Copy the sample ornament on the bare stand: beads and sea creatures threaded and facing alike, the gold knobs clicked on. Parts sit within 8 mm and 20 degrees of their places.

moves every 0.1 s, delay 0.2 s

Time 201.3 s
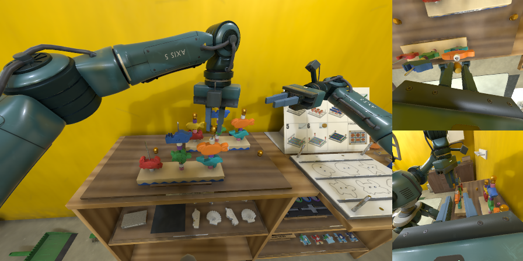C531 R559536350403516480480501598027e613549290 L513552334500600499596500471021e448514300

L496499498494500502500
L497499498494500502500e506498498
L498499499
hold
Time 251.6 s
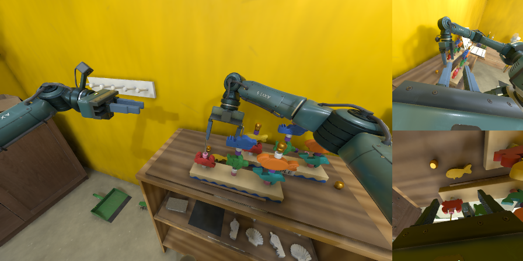C531 R523579351482594470594507466092e579539310 L460537341599516505505500400027e379553272

R501510502500501498500
hold
hold
hold
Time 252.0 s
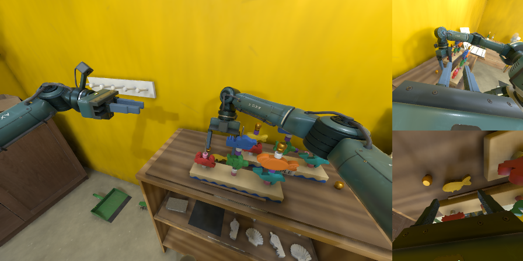C531 R525589353487594468592500461092e577543311 L460537341599516505505500400027e379553272

hold
R500500500
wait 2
R501507500500501500500
R501515500500502500500
R501520500
R500520499500501500500
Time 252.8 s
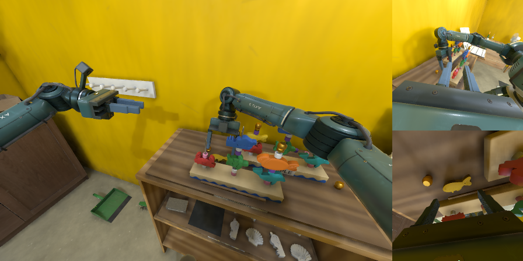C531 R525589353487594469592500461092e577543311 L460537341599516505505500400027e379553272

R500517499
R500512500
R500506501
R500503500
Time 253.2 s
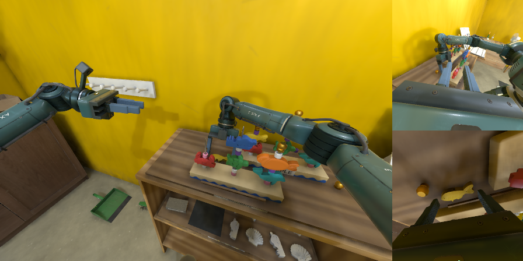C531 R525598353486594469591500459092e578547311 L460537341599516505505500400027e379553272

hold
hold
hold
R500500500500500500497
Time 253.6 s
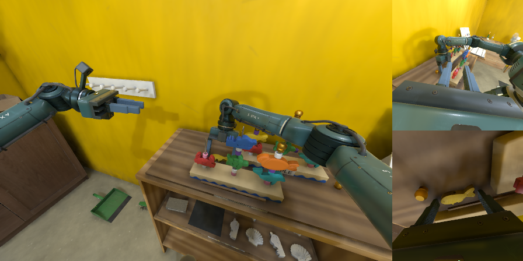C531 R525600353486594469591500459092e578548311 L460537341599516505505500400027e379553272

hold
R500500500500500500497
R500500500500500500497
R500500500500500500497
R500500500500500500497
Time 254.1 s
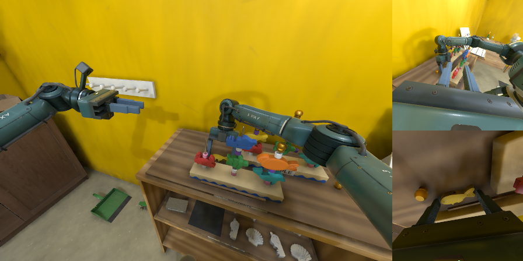C531 R525600353486594469591500459087e578548311 L460537341599516505505500400027e379553272

R500500500500500500497
R500500500500500500497
R500500500500500500497
R500500500500500500497
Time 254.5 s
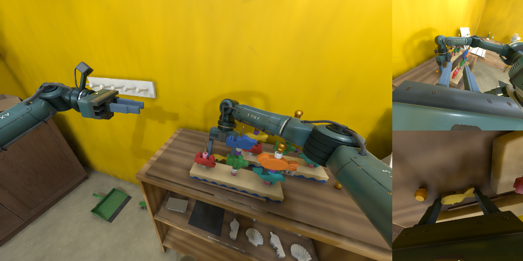C531 R525600353486594469591500459081e578548311 L460537341599516505505500400027e379553272

hold
R500499500500500500497
R500499500500500500497
R500500500500500500497
R500500500500500500497
R500500500500500500497
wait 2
R500491500
R498482500501500499500
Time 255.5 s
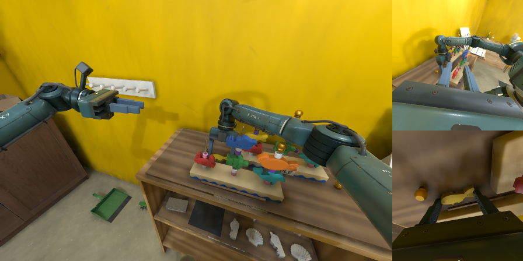C531 R525600353486594469591500459078e578548311 L460537341599516505505500400027e379553272

R493473501506500498500
R487468502513500496500
R483463504522501493500
R480460504528501491500
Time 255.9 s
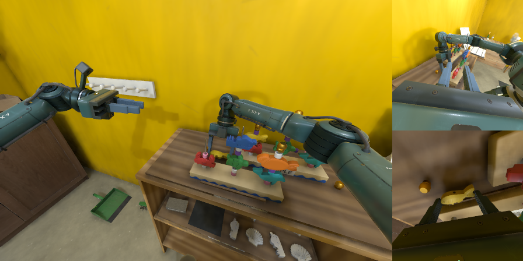C531 R524593353487595472591500459078e578544311 L460537341599516505505500400027e379553272

R480460505531501490500
R481462506532501490500
R483465504533501490500
R486467501533501490500
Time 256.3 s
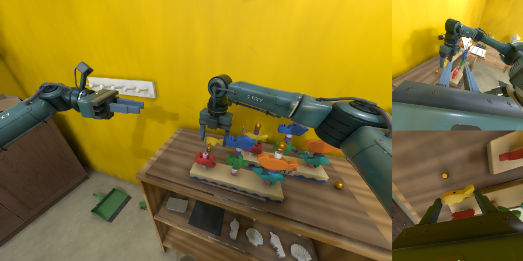C531 R516577355499600509591505459078e578532309 L460537341599516505505500400027e379553272

R488471496533500489500
R491475492532501489500
R493479484532501489500
R496483478532501490500e481478494
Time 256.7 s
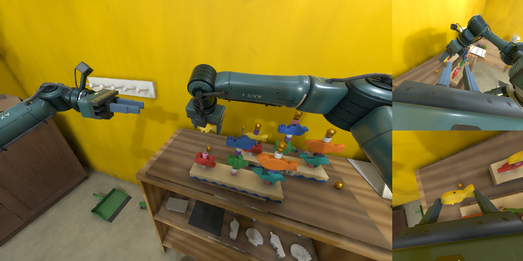C531 R510563355513583554592511462078e575520307 L460537341599516505505500400027e379553272

R498489472528501491500e477473491
R501494471523501493500e472470487
R502498475515501495500e475474487
R502500482509501497500e481481489
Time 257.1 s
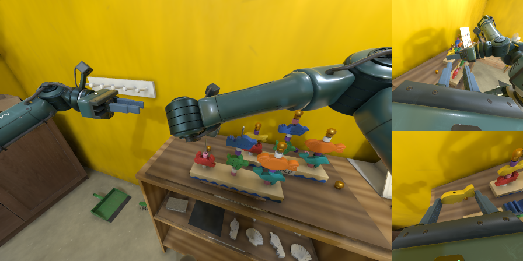C531 R508556347523549584593514466078e567510305 L460537341599516505505500400027e379553272

R502501491e490490494
R501501497e496496498
hold
hold
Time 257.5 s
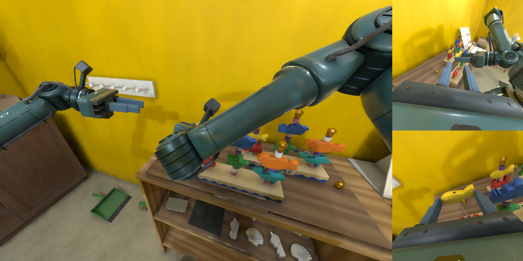C531 R509555339526534591594514468078e559502300 L460536341599516505505500400027e379552272

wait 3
R499500499
R499502497500500499500
R499503495e494496497
R499503495e493495496
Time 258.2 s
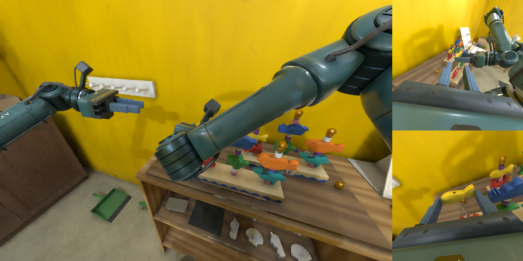C531 R509556338526534590594514468078e559502300 L460537341599516505505500400027e379553272

R499503496e494496497
R500505498e494498498
R500506499e494498498
R499506499
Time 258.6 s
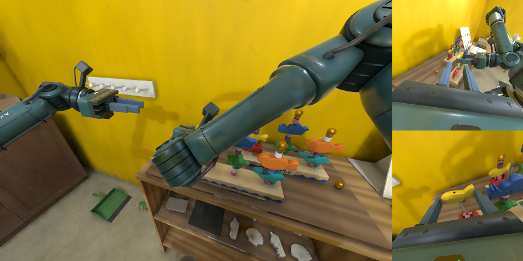C531 R508557337526534590594513468078e557500299 L460537341599516505505500400027e379553272

R500506500
R500506500
R500506500
R500504500
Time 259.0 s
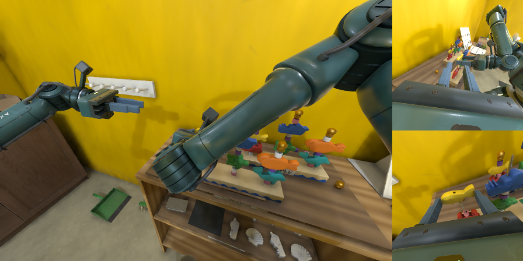C531 R508559336527534590594513468078e555500299 L460537341599516505505500400027e379553272

hold
hold
R500506500
R500512500
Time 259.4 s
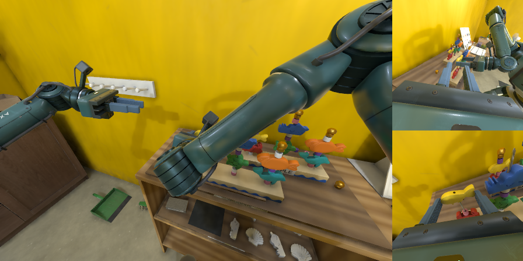C531 R508561336526534590594513468078e555501300 L460537341599516505505500400027e379553272

R499515500501500499500
R499516500
R500519500
R500519500
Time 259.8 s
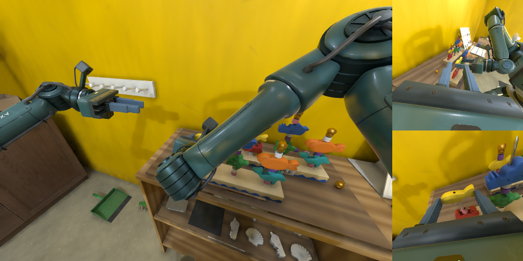C531 R508565336527533590594513468078e553503301 L460537341599516505505500400027e379553272

R500516500
R500510500500499500514
R500505500
R500502500
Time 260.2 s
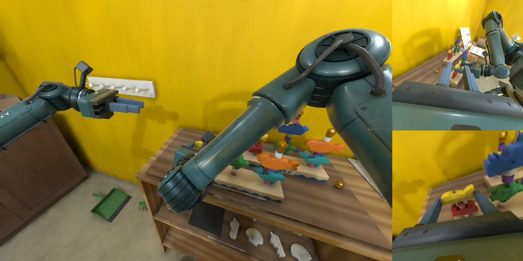C531 R508572336527533591594513468078e550508304 L460537341599516505505500400027e379553272

hold
hold
hold
R497497492500501501500e495496497
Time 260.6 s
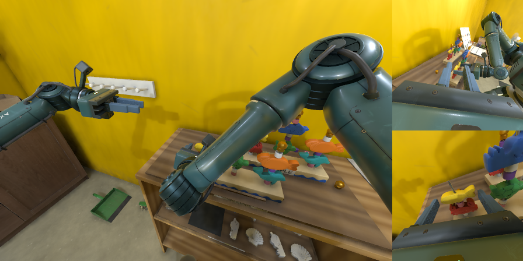C531 R508574336526533591594513468092e549509304 L460537341599516505505500400027e379553272

R495492484500501501497e491491494
R493484481499500500500e493484490
R495476483498499500497e501480488
R496463489498498500500
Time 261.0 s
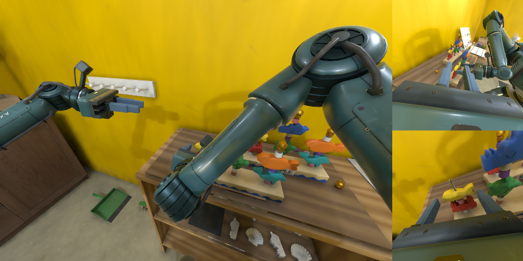C531 R507572332526534590594514468089e548507303 L460537341599516505505500400027e379553272

R498453496497496499497
R501448500496495498500
R505448501495493498497
R516452505494492498500
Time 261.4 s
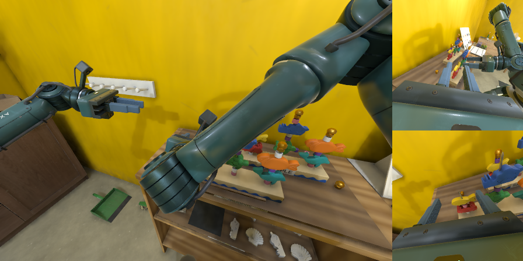C531 R505555328523537590595512472083e553498297 L460537341599515505505500400027e379553272

R528460509494491498497e563492478
R540475513494490498500e570504479
R547488515494490498497e573517479
R551496516495490497500e572527478
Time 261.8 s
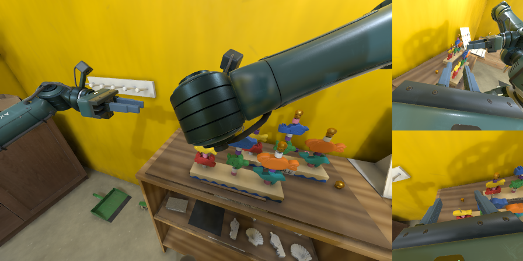C531 R514537331513543589598507482077e574491289 L460537341599515505505500400027e379552272

R552500516495490497497e568534474
R552501516495490498500e562538470
R552502515495490498497e554541467
R552501515495490498500e546542465
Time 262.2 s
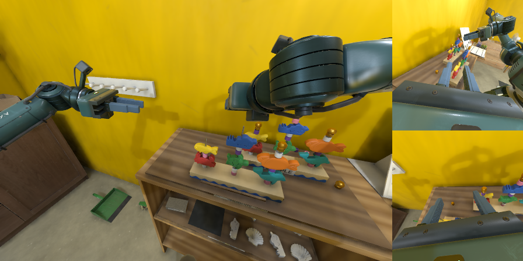C531 R534535337501550586600503497071e604501279 L460537341599516505505500400027e379553272

R552501515495489498497e537542466
R552501515496489497500e529539468
R552502515496489497497e521533472
R551501515496489498500
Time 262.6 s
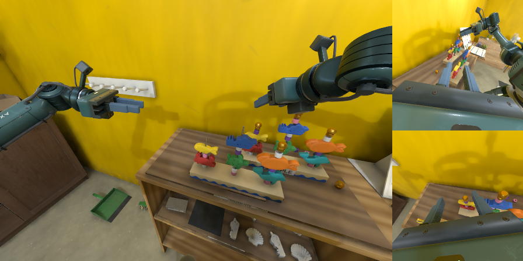C531 R556536344489556582599501512065e624518265 L460537341599516505505500400027e379553272

R551500515496489498497
R551501514496489498500
R551501514497489498497
R551501514497489498500
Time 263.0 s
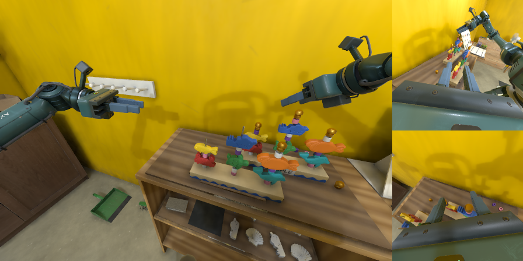C531 R577536350478561576596499528059e631531255 L460537341599516505505500400027e379553272

R551502515498489498497
R548508516498488498500
R544518516498488498497
R535531517498489499500
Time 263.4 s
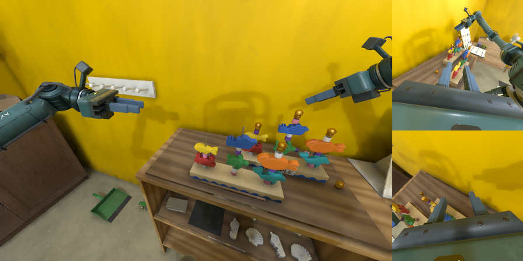C531 R599537357468565569590499543053e632535253 L460537341599516505505500400027e379553272

R526542516498489499497e497500511
R515549515498491499500e497502511
R508551514499492499497e497505511
R504549512500494499500e497506511
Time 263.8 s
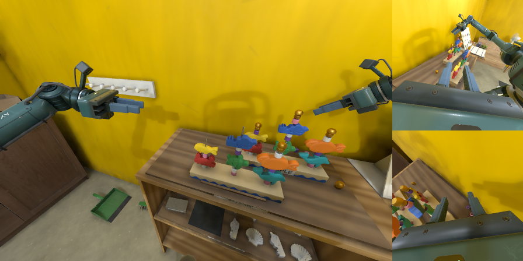C531 R612551363457567561582500557047e631535258 L460537341599516505505500400027e379553272

R503542510500495499497
R502531507
R501521505500498500497
R501510503
